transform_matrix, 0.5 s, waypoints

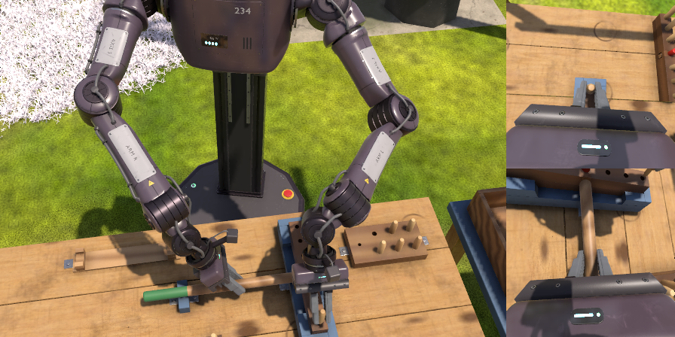R 612 76 42, 8 58 -81, 94 24 26, 23. L 693 265 99, 58 14 -80, 22 -97 -1, 15. Camera 1174 151 1250, -60 -5 -80, -10 99 1
right matrix: -0.343 0.936 0.077 0.612 0.779 0.238 0.580 0.076 0.525 0.259 -0.811 0.042; gripper: 0.023
left matrix: 0.780 0.224 0.584 0.693 0.176 -0.975 0.139 0.265 0.600 -0.006 -0.800 0.099; gripper: 0.015

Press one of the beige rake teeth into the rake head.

right matrix: -0.344 0.936 0.077 0.612 0.778 0.238 0.581 0.078 0.526 0.260 -0.810 0.042; gripper: 0.000
left matrix: 0.778 0.217 0.589 0.693 0.174 -0.976 0.130 0.265 0.604 0.001 -0.797 0.083; gripper: 0.000
